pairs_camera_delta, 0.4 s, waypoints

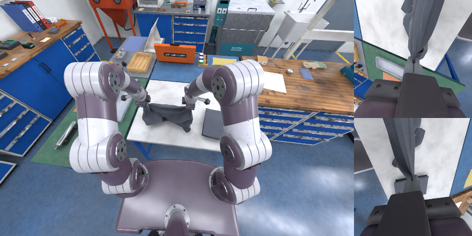R 76 -72 750, 2 25 97, 5 -97 25, 3. L -197 -85 759, 2 25 97, -4 97 -25, 6. Base. Camera 1693, 0 -55 -84

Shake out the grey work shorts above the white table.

R: position x=-1 y=-42 z=-27 rotation rx=+7.0 ry=+0.4 rz=-0.2 grip=-2 | L: position x=+1 y=-38 z=-28 rotation rx=+6.9 ry=+0.0 rz=+0.0 grip=-2
